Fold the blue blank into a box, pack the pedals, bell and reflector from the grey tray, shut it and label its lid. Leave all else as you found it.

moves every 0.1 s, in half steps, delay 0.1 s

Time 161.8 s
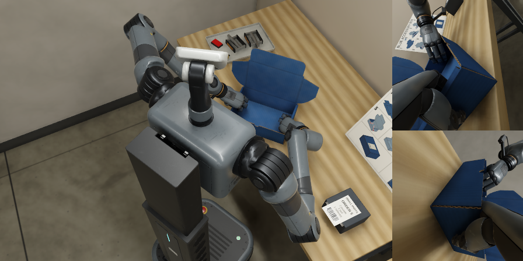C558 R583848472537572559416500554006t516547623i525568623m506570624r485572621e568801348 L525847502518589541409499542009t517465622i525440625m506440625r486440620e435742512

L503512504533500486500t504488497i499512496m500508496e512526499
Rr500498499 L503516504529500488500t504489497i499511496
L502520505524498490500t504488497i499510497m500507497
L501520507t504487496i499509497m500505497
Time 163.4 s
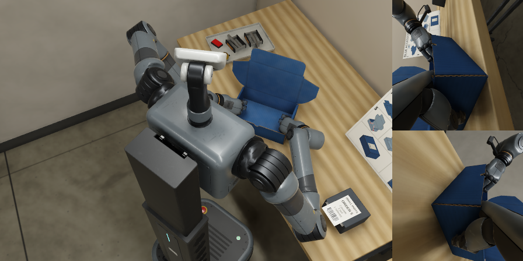C558 R583848472535572560412503548004t516545623i525565623m506566624r486567620e572799349 L526848503528572563409500541003t516466622i524446624m506445624r487444620e437749512

R502544496r500498500 L501538507
Rt505532483r500498500
Rr500498500
Rr500498500
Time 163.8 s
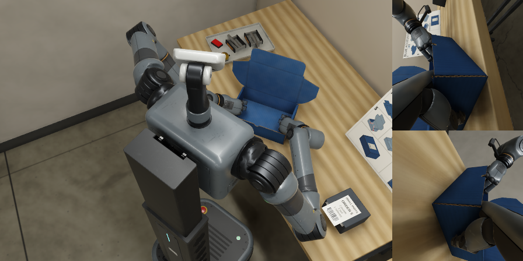C558 R583848472534571561411504546004t516544624i525564623m506565623r486566620e573799350 L526848502528573563409500540003t515466622i524447623m506446623r487444619e437749512

Rr500497500
Lt504478492i499511495m500505498
L500538509t504481493i499509496m500504498r500500501
Rr500498500 Lt504484495i499508497
Rr500499500 L499538511t504485495i499507497m500503498
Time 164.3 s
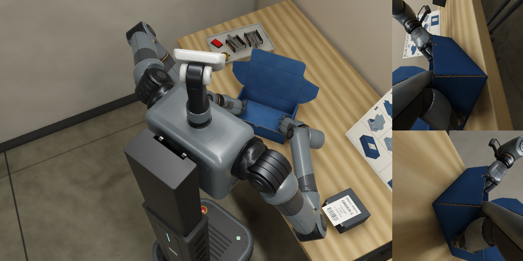C558 R583848472534571561411504545004t516544624i525564623m506565623r486565621e573799350 L526848502528573563409500541004t515466622i524447624m506445624r487444620e437750512

L497538510t504486496m500503499r500501500
L497538510i499506497
L497538510t504487496
Lm500502499
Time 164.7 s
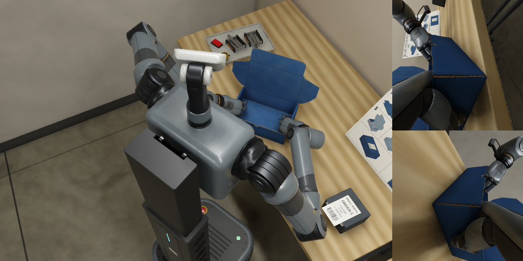C558 R583848472534571561411504545004t516544624i525564623m506565623r486565621e573799350 L526849502527573563409500541005t515467622i524447623m506446624r487444620e437750512

hold
Lt503487497i500505498
Rt505531484
R502536496506494506500t504528487i499493498m500497499 L497528510505502498500t504485496i499506498r500501500
R502524496505496503500t504525488i500494498m500498499r500499500 L499518506
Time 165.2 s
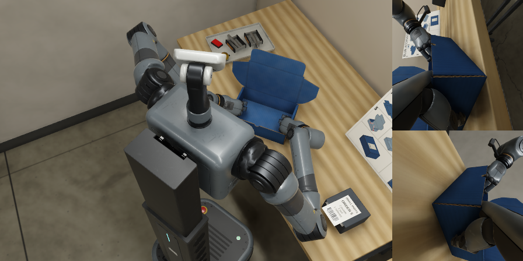C558 R583848472535572561411504546004t516544624i525565623m506565623r486565621e573799350 L526849502527573562409499540005t515467622i524447623m506446623r487444620e437750512

R499514497506496501500t504523489i500495498m500498499 L502510505504502497500m500503499
R498504499508494498500t504521490m500498499r500497499 L503504504503500499500
R498502499506494497500t504520491i500495498 L504502502
Rt503519492i500495499 Li499508497r500502499
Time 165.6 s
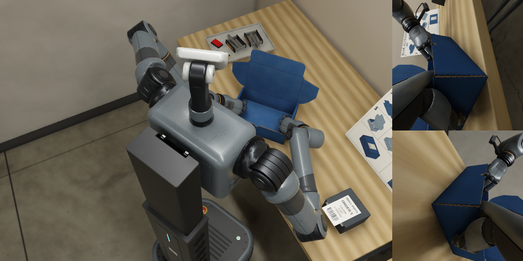C558 R584848472536572559412505548005t516546623i525566623m506567624r486567621e572799349 L526849502525574563408498539005t515467622i524446624m506445624r487444621e437749512

hold
Rt502519492
Rt502518492r500498499
Le489514494
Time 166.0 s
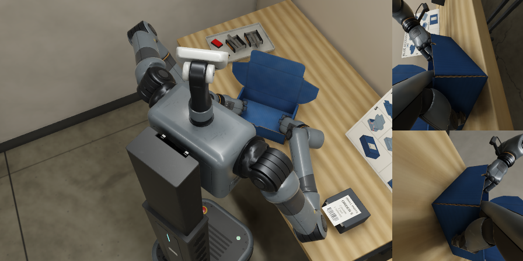C558 R583848472536572560412505547005t516545623i525566624m506567623r486566621e572799348 L526848502526573563408498540005t515467622i524446624m506445624r487444620e437749512

Rm500498500 Le462532482
Ri500496499 L502504501e447546471
Rr500499500 L502502501499500497500e446548466
Rm500498499 Le449548463
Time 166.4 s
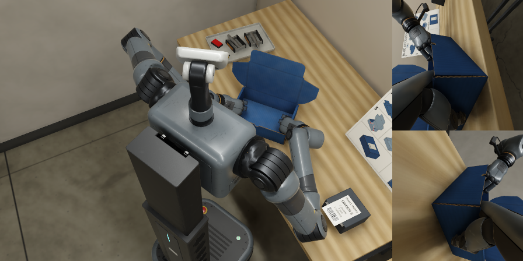C558 R583848472536572560412505547005t516545623i525566624m506567624r486566621e572799348 L526849502526573563408498540005t516467622i524446624m506445624r487444620e430755508

L503502504e451548460
Rr500498500 Le456550456
Le459550453
L501502503t502486496m500504498r500501500e463550451
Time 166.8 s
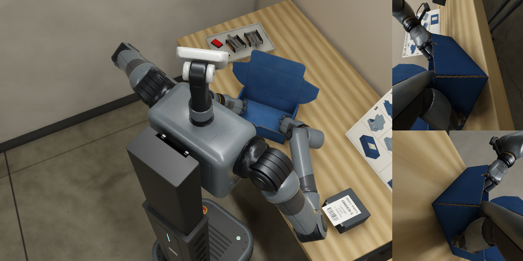C558 R584848472536572560412505547005t516545623i525566624m506567624r486566621e572799348 L526849502527573563408499540005t516467622i524446624m506445624r487444620e420764500

L500502504e466548450
Le471546448
L500502504e476548444
Lr500503499e478546440
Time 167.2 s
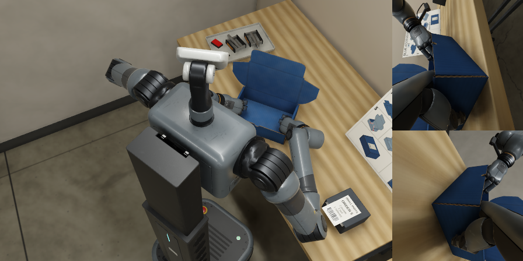C558 R584848472536572560412505547005t516545623i525566624m506567624r486566621e572799348 L526849502527573562409499540005t515466623i524446624m506445624r487444621e413774490

L499502506e482546440
Rt501518493 L499500506503498499500e487544441
Le489542440
L499502506e495540438
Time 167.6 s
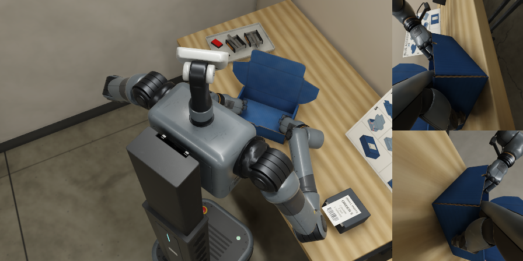C558 R583847472536572560412505547005t516545623i525567624m506567624r486566621e572799348 L526849502527573563408499540005t515466623i524446624m506444624r487444621e409783478

Le498540436
Le502540433
L499502506e508538431
Le510534435
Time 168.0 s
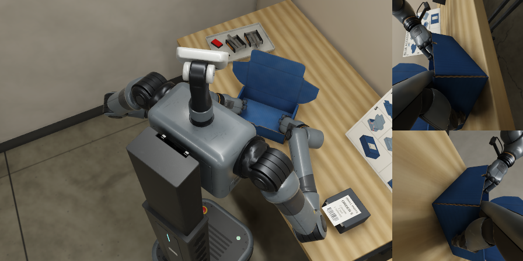C558 R583847472536571560412505547005t516545624i525567624m506567624r486566621e572799348 L526849502527573563408499540005t515466622i524445624m506444624r487443621e408791465

hold
hold
hold
R503504499502502501500 L509496514500504500500
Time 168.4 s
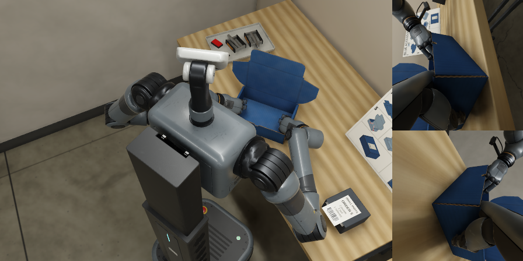C558 R583847472536571560412505547005t516545623i525567624m506567624r486566621e572799348 L526849502527573563408499540005t515466622i524445624m506444624r487443621e409795457

R509500500503508499500 L518488521502508501500t501488496
R512500502503510499500r500497499 L526490528500512500500
R514500503503512499500i500494498 L529498530500514500500
R516500504504514502500t501516493 L535500532500516500500
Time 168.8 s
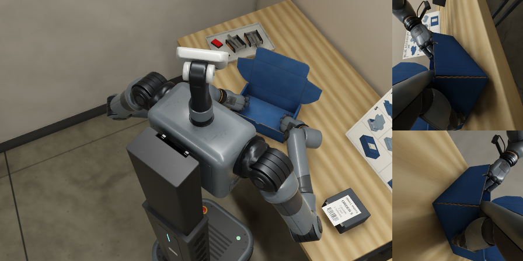C558 R585847472541571556416506554005t516547623i525568624m506568624r486567621e569801348 L530847506530573561411498546005t515466622i524446624m506444624r487443621e411794465

R516500504504516502500 L537500533498518499500t502485495i499510496m500508497
R516500504502516501500 L539500537499520497500e531466578
R517500507503516499500t501514494i500495499r500497499 L541500538499522497500e537460579
R517500507503518499500t501512495i500496499m500498499r500498499 L543500539500522500500e544450583
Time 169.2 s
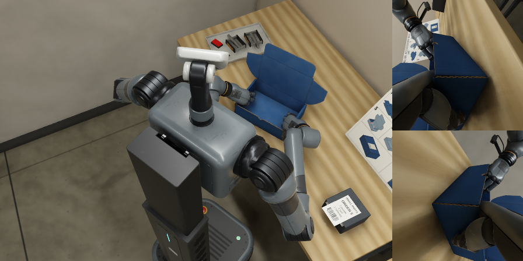C558 R589847473548571551423505564005t516546623i525568624m506568624r486567621e564804350 L538847513538573557418498557004t515466623i524446624m506445624r487443621e417788480

R514500508502520501500t501514494i500495499 L543500539500522500500
R514500508502520501500t501512495i500496499 L544502537498522499500
R513500509502518501500t500511496i500497500m500498500r500499500 L543502534498520499500
R511500508500516500500 L538500530500518500500t502487496i499508497m500505497
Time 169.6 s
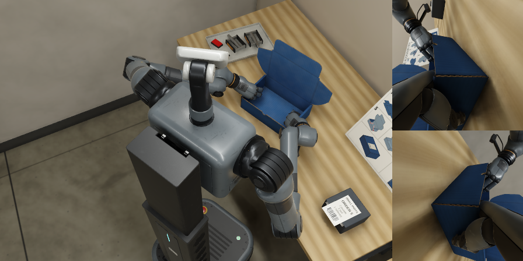C558 R592847474555571544434505575006t516546623i525568624m506568623r486568621e556807353 L547847522546573551427498569004t515467623i524446624m506445624r487444621e427777497

R508500507501512498500 L534500521497516501500t502488497i499507498m500504498e576412566
R505500507503512499500t501514494i500496499r500498500 L526500528499512502500e573424551
R505500507502512501500t502517493i500495498m500497499 L525498529502512501500t502486495m500504498e542476518
R508500507500512500500i500494498r500497499 L524498522500514500500t502484495i499509496m500506497e522526494
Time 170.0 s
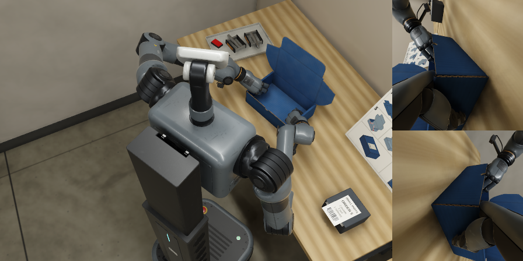C558 R594847476559571538442504582005t515546623i525568624m506568624r486568621e550809357 L554847528551573546434498575005t515467623i524446625m506445624r487444621e442761510

R506500506501510498500 L523498517498514499500i499510496e515542485
R506500506501510498500t501514494i500495499e491502509 L523500517498510499500
Rt501511496i500497500m500498500r500498500 L513502509498506499500t501489497i499507497m500505498r500502499
R502500501 L505500503
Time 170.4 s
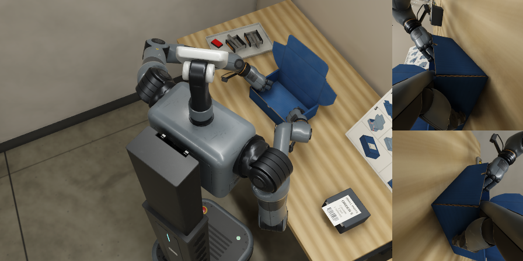C558 R595847477562571533449505586005t515546623i525568624m506568624r486568621e546810360 L559847532555573541441498581005t515467623i524446624m506445624r487444621e447767508

Rt501512495i500496499m500498499 Lm500504498
Rt501514495i500495499m500497499 Li500506498r500501500
Rt501511496i500496499
R500500500502500501500 L500500500
L498498499
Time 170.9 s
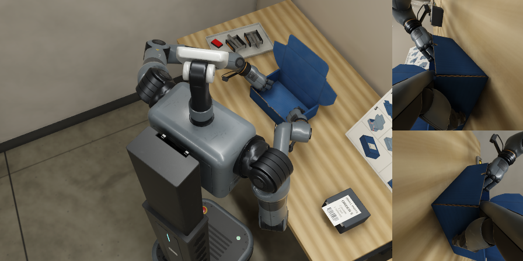C558 R596847477562571533449505586005t515546623i525568624m506568624r486568621e547810360 L559847532555573541441499581005t515467623i524446625m506445624r487444621e447768508

Rm500498499 L497496496
hold
hold
hold
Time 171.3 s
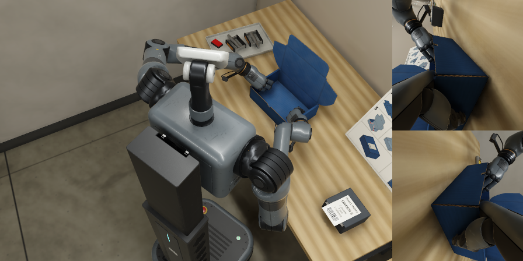C558 R595847477562571533449504586006t515546623i525568624m506569624r486568621e546810360 L559847532555573541441498581005t515467623i524446625m506445624r487444621e447767508

R502502501 L501504498
R502504501 L501508498
R500504500 L500510500
R500506500t502513495i500495499m500497500r500497499 L501508498
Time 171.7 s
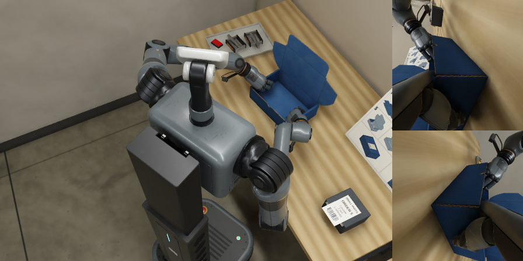C558 R596848477562571533449504586006t515546623i525568624m506569624r486568621e547810360 L559848532555573541441499581005t515467623i524446625m506445624r487444621e447768507

Rt502515493m500496499 L501506498
Rt502516493i499494498r500496499 Lt502487496i499508497m500505498r500502499
Lt502485495i499509496
Lt502483494m500506497
R500500500500500500500 L500500500500500500500i499509496
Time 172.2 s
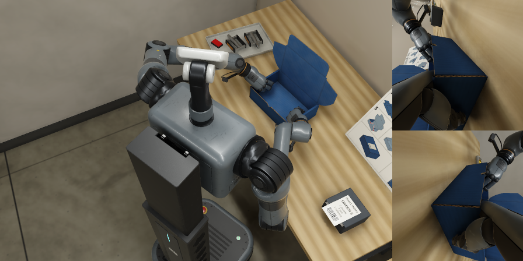C558 R596848477562572532449504586005t515546623i525567624m506568624r486568621e547810361 L559848532554573541441499581005t515467623i524447624m506446624r487445621e448769507

hold
hold
hold
hold
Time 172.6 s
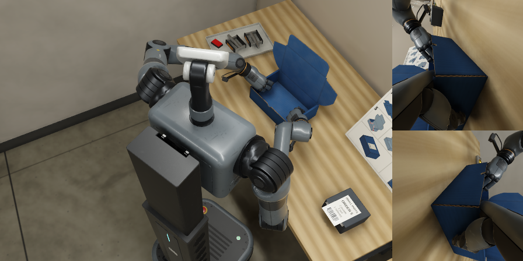C558 R596848477561572532450505586005t515546623i525567624m506568624r486568621e547810361 L559848532554574541441499581004t515467623i524446624m506446624r487445621e448768507

Rt502511496i500496499m500498499r500498500 Lt501489497i500506498m500504498r500501500
Rt500503499i500499500m500499500r500499500 Lt500497500i500501500m500501500
Rt500499500i500501500m500501500r500501500 Lt500501500i500499500m500499500r500499500
Rt500499500i500502500m500502500r500502500 Lt500501500i500499500m500498500r500498500
Rt500498500i500502500m500502500r500502500 Lt500502499i500498499r500497500
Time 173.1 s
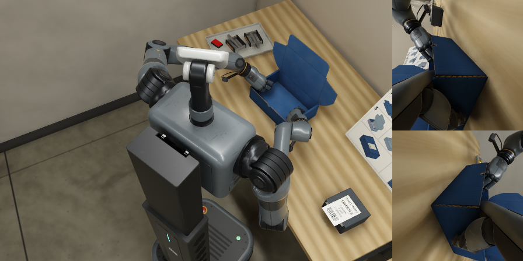C558 R596848477561572532450505586008t515544624i525568624m506569624r485569621e547810361 L559848532554574541441499581007t515469623i524445625m506445625r487444621e448768507

Rt500498500i500503500m500503500r500503500 Lt500502500i500497500m500497500r500497500
Rt500490499i501507500m500507500r499506500 Lt501507500i501490500m500491500r499491500
Rt501479500i501513501m500512501r499511500 Lt501511500i501484500m500486500r499491499
Rt501473500i502518501m500517501r499513500 Lt502516500i502481500m500485500r499487500
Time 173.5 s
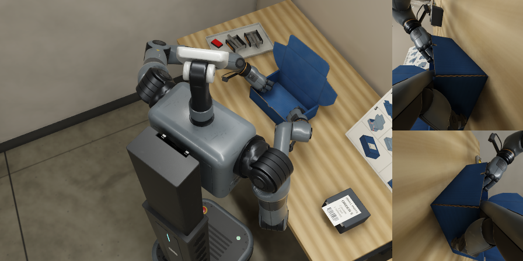C558 R596848477561572532450504586018t515539623i526573624m506574624r485574621e547810361 L559848532554574541441499581018t515473623i525439624m506439624r486438621e448768507

Rt501478501i501513501m500512501r499510499 Lt501514500i501484500m500484500r499485500
Rt501487500i501506500m500505500r500504499 Lt501508500r499487500
Ri500499500m500499500r500499500 Lt500502500
Ri500497500m500497500r500497500
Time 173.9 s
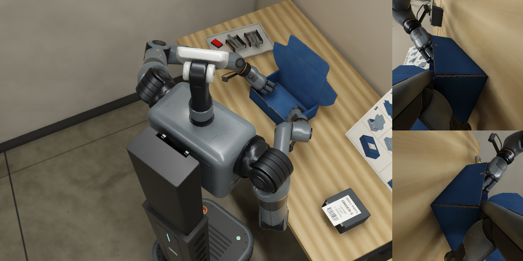C558 R596848477561572532450504586057t517515624i527588625m506587625r484585621e547810361 L559848532554574541441499581050t516487623i526421624m506421625r485422621e448768507

Ri500496500m500496500r500496500
Ri500496500m500495500
Ri500496500m500495500
Ri500496500
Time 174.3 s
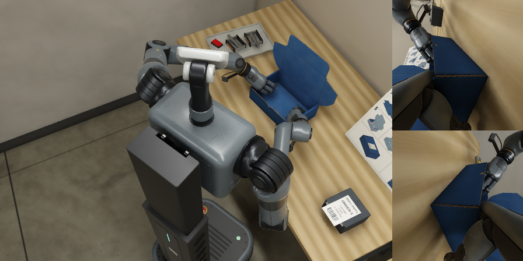C558 R596848477561572532450504586053t517514624i527584625m506583625r484581621e547810361 L559848532554574541441499581050t516487623i527420624m506420625r484420621e448768507

hold
Ri500498500
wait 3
R501490498 L500488500
R502452496502496505500 L501450498497502501500
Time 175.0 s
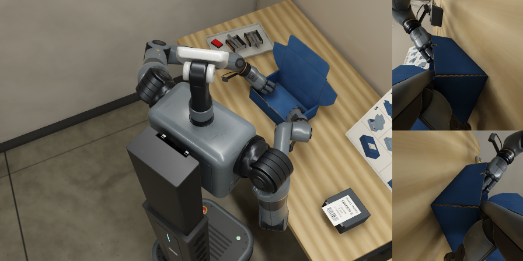C558 R596848477561572532450504586050t517514624i527580625m506580625r484580621e547810361 L559848532554574541441499581050t516487623i527420624m506420625r484420621e448768507

R503416490501496512500 L498416499494500503500
R504406480498498517500 L489406503491496509500e477428522
R506418464495500522500 L477418506486492513500
R510438448492502527500e525492484 L466436513481484515500
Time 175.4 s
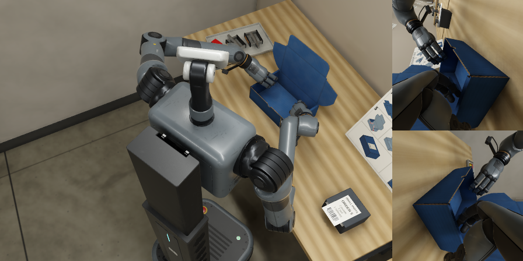C558 R596834475555576533448501585050t517514624i527580625m506580625r484580621e552809359 L558834532551577538440500580050t516486623i527420624m506420625r484420621e444758511

R513456434488502530500e520490479 L456456519478480515500
R514466423486502531500e518490471 L453464524478478515500
R518470416487504529500 L454470525478476515500
R523478408488504526500 L459474530479474514500
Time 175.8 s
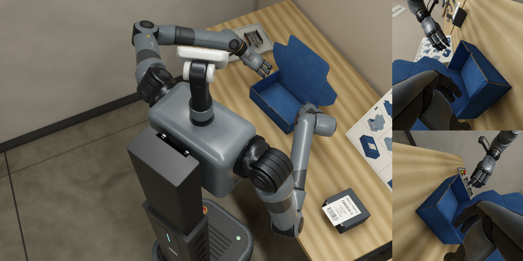C558 R597823461538588527449496586050t517514624i527580625m506580625r484580621e557807354 L549823536537587532429504571050t516486623i527420624m506420625r484420621e438748512

R525484402490502522500 L462480536482474513500
R527490399491500520500 L466486541484472509500
R529494400492500519500e489486453 L471492546485468508500
R528496402493500517500 L475496550485466506500
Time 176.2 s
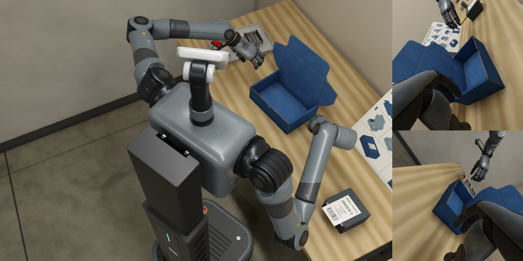C558 R601819441523595520451494587050t517514624i527580625m506580625r484580621e558804343 L540819543524594526416506554050t516486623i527420624m506420625r484420621e435743512

R526498401493500517500 L476498553488466505500
R527498399493500517500 L479502552489468503500
R526496410495502513500 L480502553490466501500e504488502
R517498448496502507500 L481502551490466501500
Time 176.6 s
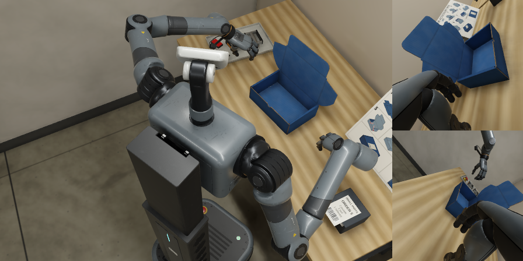C558 R606818420512598516451491587050t517514624i527580625m506580625r484580621e555800334 L534818554515597521405508531050t516486623i527420624m506420625r484420621e434742512

L481502556489466503500
L481506556489466503500
L481504556490466501500
L480502553490466501500
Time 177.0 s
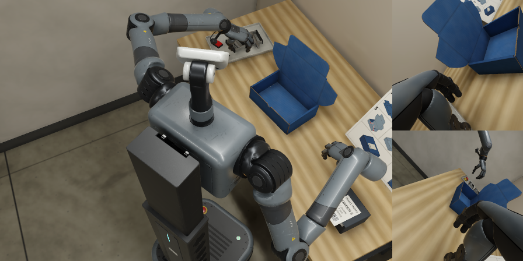C558 R608818413509599515452491587050t517514624i527580625m506580625r484580621e555799332 L530819565508598516400508505050t516486623i527420624m506420625r484420621e436740512

L480502553489466503500
L480502553489466503500
L482502554492466502500
L479504555492466502500
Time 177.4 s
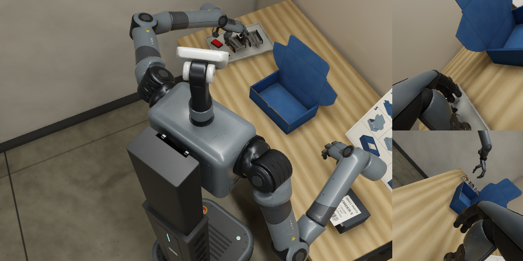C558 R608818413509599515452491588050t517514624i527580625m506580625r484580621e555799332 L526819576504600509402506479050t516486623i527420624m506420625r484420621e439741513

L479504555489466503500
L479502555489466503500
L484502546492470502500e529500505
L490502527
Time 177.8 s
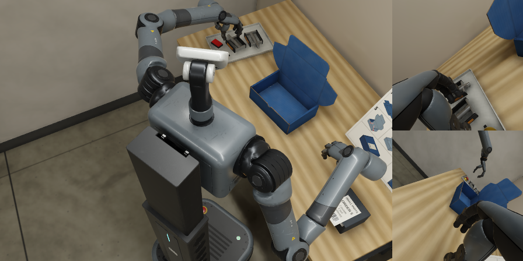C558 R608818413509599514452491588050t517514624i527580625m506580625r484580621e555799332 L521820588501600502411501455050t516486623i527420624m506420625r484420621e445742514

L497500510500494500500
hold
L499500497
hold
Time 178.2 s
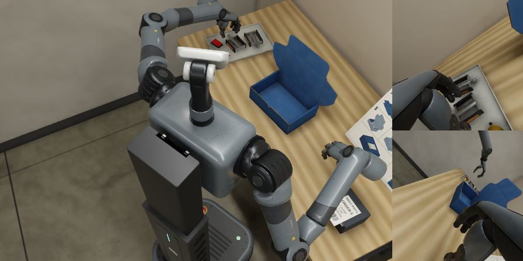C558 R608818413509599514452491588050t517514624i527580625m506580625r484580621e555799332 L520820591500600500415500448050t516486623i527420624m506420625r484420621e447742514

hold
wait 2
R498498499
hold
hold
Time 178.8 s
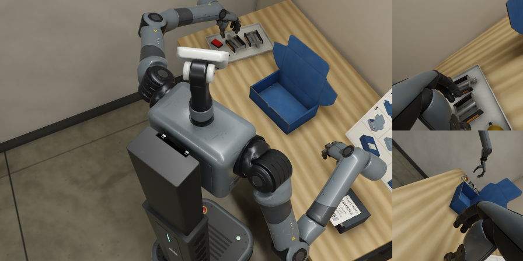C558 R608818413509599514452491588050t517514624i527580625m506580625r484580621e555799332 L520820591500600500415500448050t516486623i527420624m506420625r484420621e447742514

hold
B498500505
B492500516
B484500532
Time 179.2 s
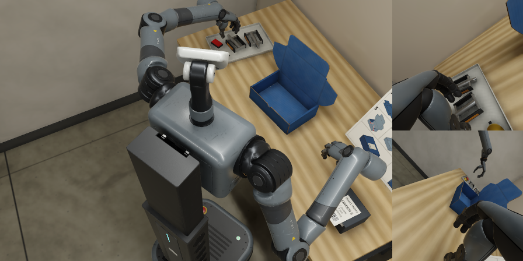C558 R607818413509599514452491587050t517514624i527580625m506580625r484580621e555799331 L518820591500600500415500447050t516486623i527420624m506420625r484420621e446742514

L492496498 B477499547
B472498559
R494496499500498500500 L490496497 B468498566
L496500498 B465498570
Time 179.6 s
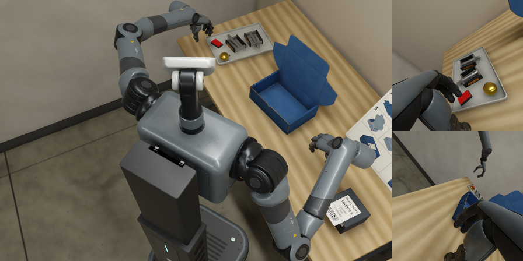C558 R596818423506599516440491579050t517514624i527580625m506580625r484580621e556799334 L482820586500600500424500435050t516486623i527420624m506420625r484420621e425742501

B463497573
L501498498 B463497574
B465498570
B468498561
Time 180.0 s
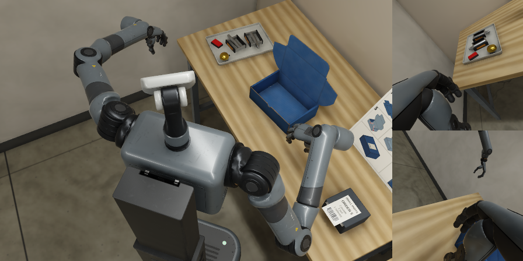C558 R577818434503599516423491564050t517514624i527580625m506580625r484580621e558799339 L430820568500600500440500420050t516486623i527420624m506420625r484420621e394742473

B473498553
L505500503 B479499542
R504502502 B486499527
R504502502 L507502504 B493499512
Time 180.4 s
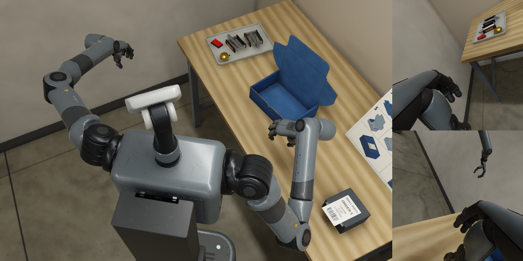C558 R563817439500599517415491551050t517514624i527580625m506580625r484580621e559799342 L398820549500600501452501412050t516486623i527420624m506420625r484420621e374742448

R504502500500502500500 L507502504 B503500507
B514500512
B527500527
R498502508 L496506507 B539501542
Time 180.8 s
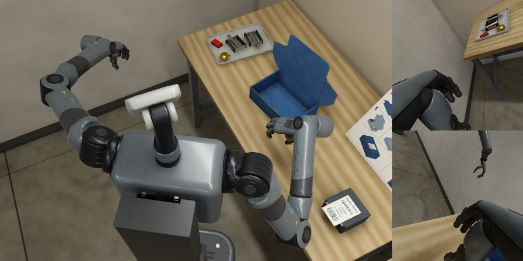C558 R562817443500598517414491550050t517514624i527580625m506580625r484580621e559799345 L394819550500600501455501411050t516486623i527420624m506420625r484420621e372742446

L492508507 B550502553
R495502509 B557503559
B562504562
R499500502500498500500 B564504564
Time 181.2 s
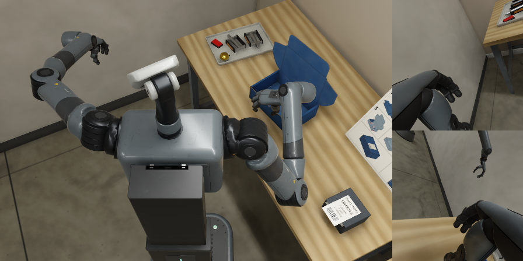C558 R549818479497599517407491536050t517514624i527580625m506580625r484580621e562799377 L367820559500600500469500405050t516486623i527420624m506420625r484420621e363742452

B564504562
B561504558
B555503553
B547503544
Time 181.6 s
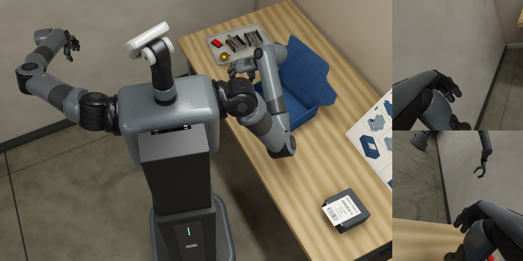C558 R528818520494599516402491518050t517514624i527580625m506580625r484580621e558799422 L334820564500600500487500401050t516486623i527420624m506420625r484420621e349742458

B536502533
L503494495 B524501521
L506494497 B511501507
R507498492 B502501498
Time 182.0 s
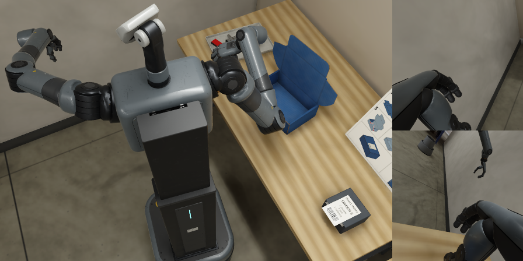C558 R514818539493599515401492509050t517514624i527580625m506580625r484580621e553799448 L317821565500600500496500400050t516486623i527420624m506420625r484420621e340742461

B499501490
R502498496500502500500 B500501481
R499500502 B501501473
R500502504 L502504505 B501501465
